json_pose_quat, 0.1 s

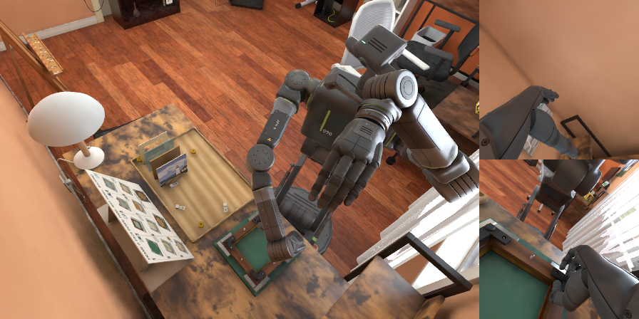R 411 45 38, 0 0 -100, -96 27 0, 13, tips 17 27 107, 17 66 108, 7 44 74, -10 40 65, -21 39 58. L 569 40 710, 59 0 -81, -81 0 -59, 96, tips 15 12 123, 21 -106 124, 4 -106 125, -13 -107 122, -28 -104 102. Base. Camera 893 35 1145, -53 -27 -81, -56 82 8
{"right": {"position": [0.411, 0.045, 0.038], "rotation": [0.000, -0.605, 0.796, 0.001], "gripper": 0.013, "thumb": [0.017, 0.027, 0.107], "index": [0.017, 0.066, 0.108], "middle": [0.007, 0.044, 0.074], "ring": [-0.010, 0.040, 0.065], "little": [-0.021, 0.039, 0.058]}, "left": {"position": [0.569, 0.040, 0.710], "rotation": [0.219, -0.673, 0.672, -0.218], "gripper": 0.096, "thumb": [0.015, 0.012, 0.123], "index": [0.021, -0.106, 0.124], "middle": [0.004, -0.106, 0.125], "ring": [-0.013, -0.107, 0.122], "little": [-0.028, -0.104, 0.102]}, "base": [0.000, 0.000, 0.000]}

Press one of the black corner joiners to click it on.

{"right": {"position": [0.411, 0.045, 0.039], "ring": [-0.010, 0.040, 0.066], "little": [-0.021, 0.039, 0.059]}, "left": {"position": [0.569, 0.040, 0.709], "rotation": [0.219, -0.673, 0.673, -0.217]}}
